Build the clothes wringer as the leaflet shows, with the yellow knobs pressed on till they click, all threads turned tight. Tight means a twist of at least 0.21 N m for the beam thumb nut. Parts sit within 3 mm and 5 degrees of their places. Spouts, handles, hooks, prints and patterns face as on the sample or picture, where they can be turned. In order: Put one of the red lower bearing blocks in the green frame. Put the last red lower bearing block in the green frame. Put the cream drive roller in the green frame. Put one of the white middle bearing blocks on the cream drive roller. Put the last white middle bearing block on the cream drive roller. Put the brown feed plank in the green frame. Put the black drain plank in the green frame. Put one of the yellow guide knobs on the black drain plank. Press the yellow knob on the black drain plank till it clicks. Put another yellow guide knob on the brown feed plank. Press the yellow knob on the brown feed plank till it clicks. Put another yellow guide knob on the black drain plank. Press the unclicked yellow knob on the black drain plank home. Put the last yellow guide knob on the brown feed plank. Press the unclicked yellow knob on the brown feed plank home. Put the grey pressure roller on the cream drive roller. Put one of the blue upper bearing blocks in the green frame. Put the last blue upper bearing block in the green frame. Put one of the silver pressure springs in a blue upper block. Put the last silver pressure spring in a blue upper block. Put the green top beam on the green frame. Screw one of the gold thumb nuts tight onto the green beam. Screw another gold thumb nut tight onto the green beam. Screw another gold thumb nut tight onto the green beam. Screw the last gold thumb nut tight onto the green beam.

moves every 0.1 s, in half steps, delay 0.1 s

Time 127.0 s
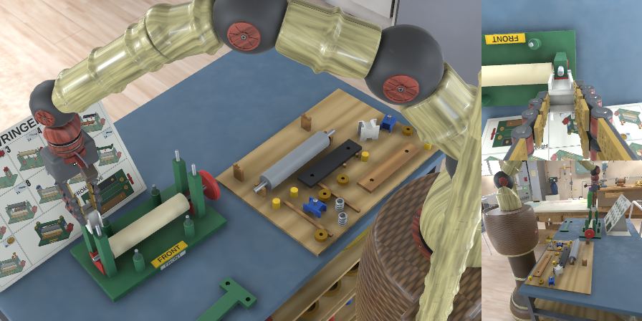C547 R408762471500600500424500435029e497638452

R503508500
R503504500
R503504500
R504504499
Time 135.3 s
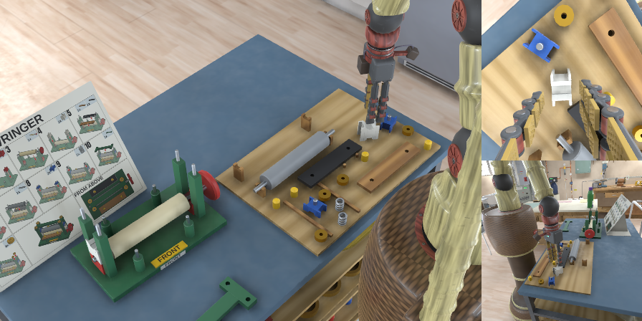C547 R569789569500600500514500401044e577632512

hold
R500498497
hold
R500498497
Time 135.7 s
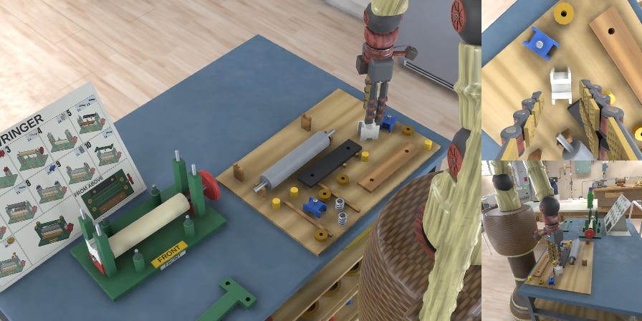C547 R568789569500600500514500401044e577632512

R500510497
R499526496
R499538496
R500538497
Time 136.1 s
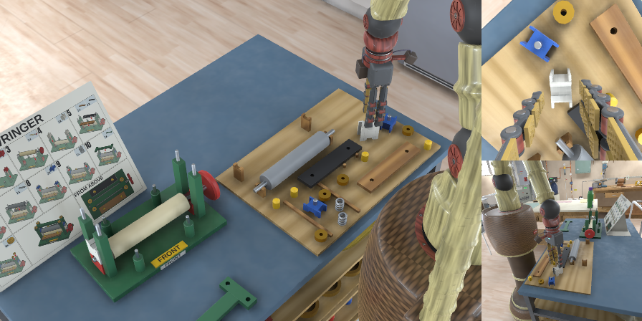C547 R568794569500600500514500401044e576636515

R500530497
R500518497
R500506497
hold
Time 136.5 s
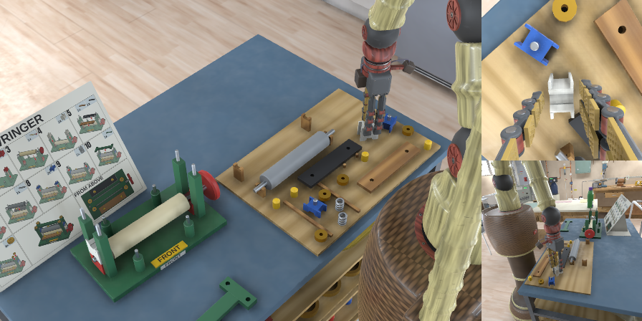C547 R568800569500600500514500401044e576640517

hold
hold
R500496497500500500477
hold
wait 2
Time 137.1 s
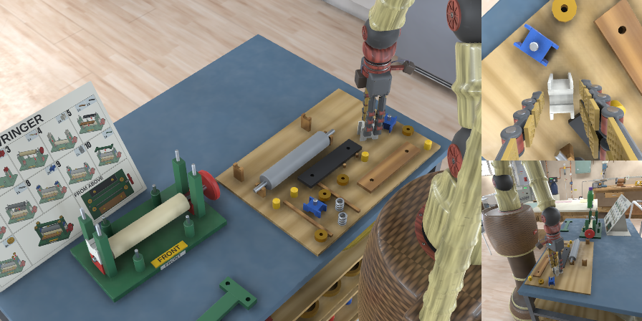C547 R569800569500600500514500401043e576640517

hold
hold
hold
hold
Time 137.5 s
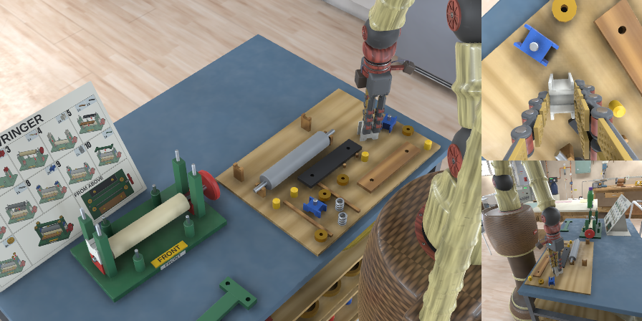C547 R569800569500600500514500401029e576640517

hold
hold
hold
R497484497
R496470495
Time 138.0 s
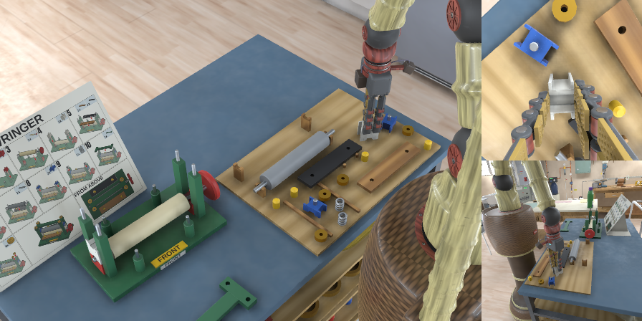C547 R569800569500600500514500401029e576640517

R483450488500502500500
R464438478500504500500
R437432466500510500500
R414436454500516500500
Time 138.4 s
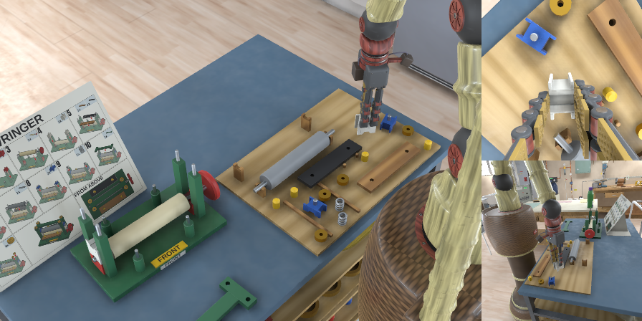C547 R563789566500600500512500401029e572630509

R400444449500522500500
R396448448498524501500
R396452445498526501500
R398452446498530501500
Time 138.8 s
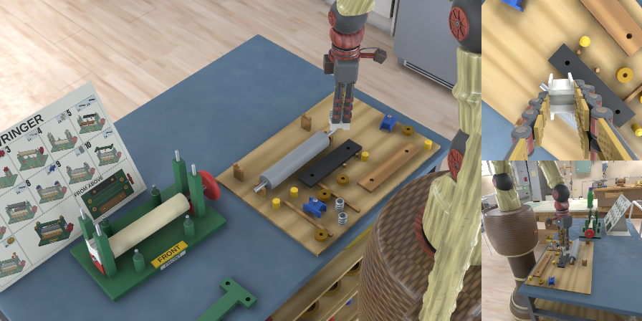C547 R545779557501600501498501400029e564623501

R398450444498532501500
R396450445498532501500
R395450446498534501500
R395452446498534501500
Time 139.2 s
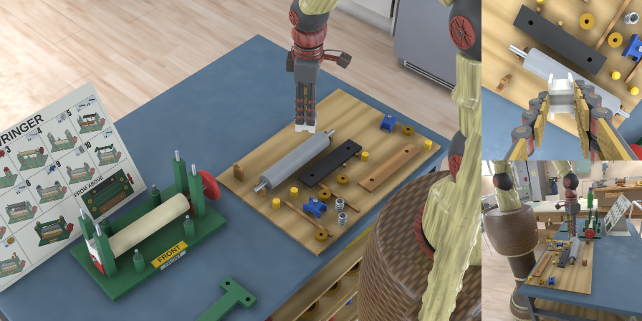C547 R523769546501600501476501403029e554617490

R395450446500534503500
R396450448500534503500
R398450446497534503500
R398450446497532503500
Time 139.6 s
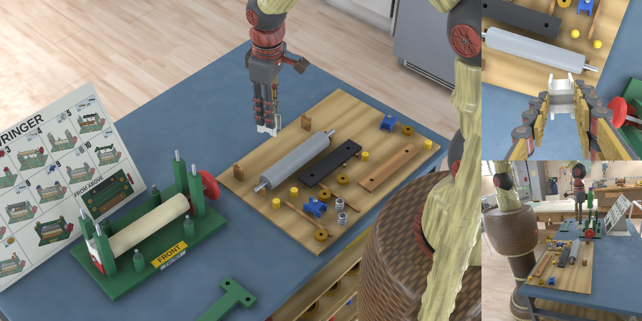C547 R497758533501600501450501414029e545612478

R396452448498530501500
R396452448498528501500
R396454448498526501500
R397458449500524503500
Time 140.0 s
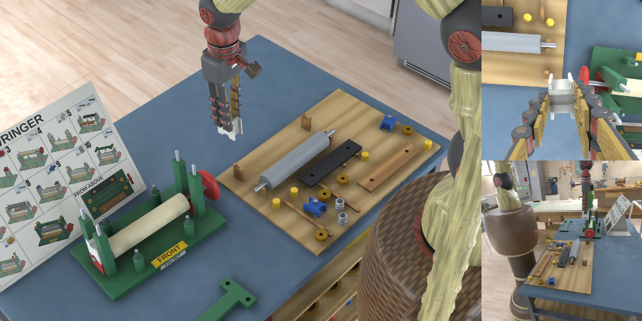C547 R478749523500600500434501425029e539611472

R405490453500518503500
R419530457498512501500
R451562475
R484574493
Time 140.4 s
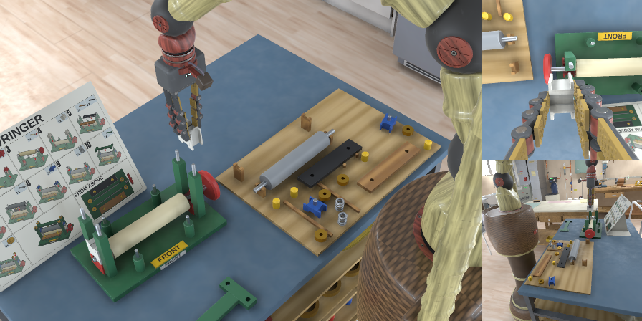C547 R456750512501600500424501435029e526617469

R506564501
R508542501
R506518501
R503504500
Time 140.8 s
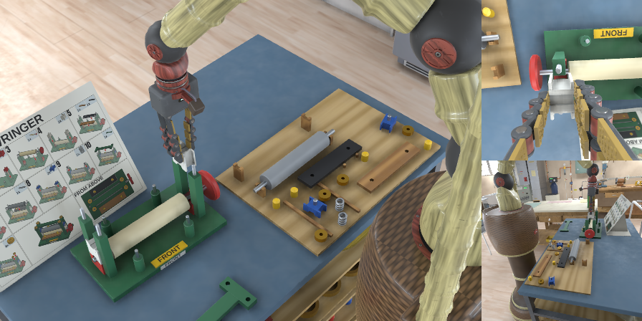C547 R455761511500600499424500435029e523622471

Re487502506
hold
hold
hold
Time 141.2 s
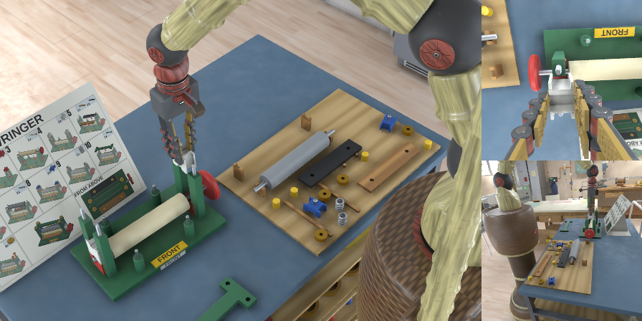C547 R455762511500600500424500435029e522622472

hold
R507496499
R508496501
hold
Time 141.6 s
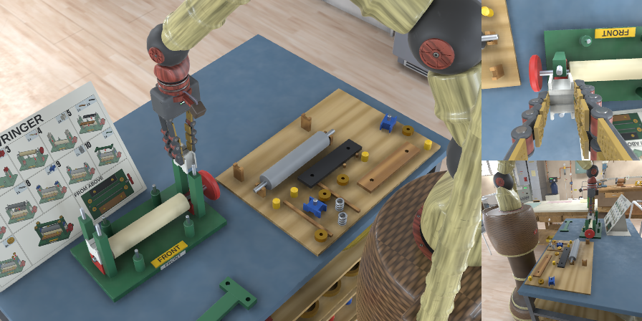C547 R455762512500600500424500435029e522622472

hold
hold
R504498499500500503500
R504502499
R506502501
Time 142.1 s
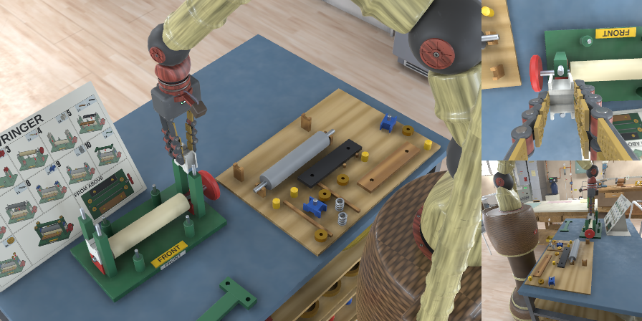C547 R455762512499600500424499435029e522622472

R504502502498500501500
R503502500
R502504499
R502504499
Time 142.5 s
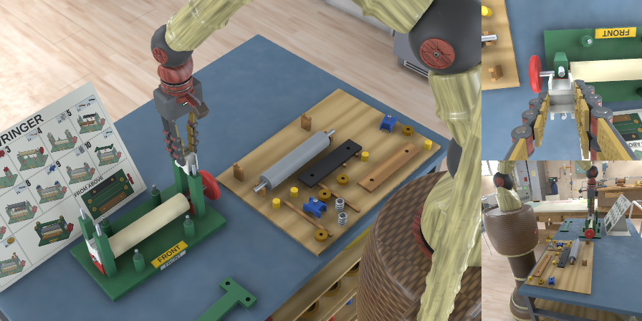C547 R456764512498600499424498435029e522622473

R503504500
R504502499
hold
hold
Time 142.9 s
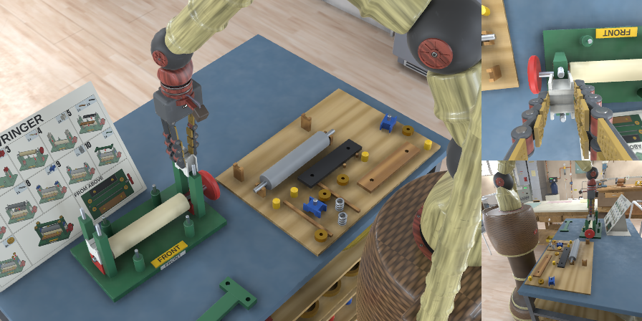C547 R456765512498600499424498435029e522623473

hold
R503512500
R503530500
R504546499
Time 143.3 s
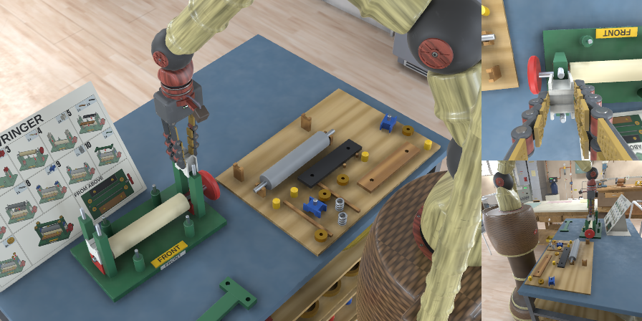C547 R455766512498600499424498435029e521624473

R503552500
R503556500
R504554499
R504550499
